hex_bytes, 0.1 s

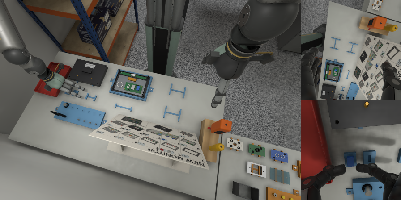R -494 757 347, 0 100 -1, 96 0 -26, 18, tips 0 -18 129, 23 103 129, 0 17 130, -23 103 129. L 190 417 216, 1 100 1, -8 1 -100, 126, tips 0 76 145, 23 -74 147, 0 -74 147, -23 -74 147. Base. Camera 789, -2 94 35, 100 2 0

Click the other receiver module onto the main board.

80180884C800800800DC0800800800800800800800800800800800800800800800800800800000800800800800800800800800800800800800800800800
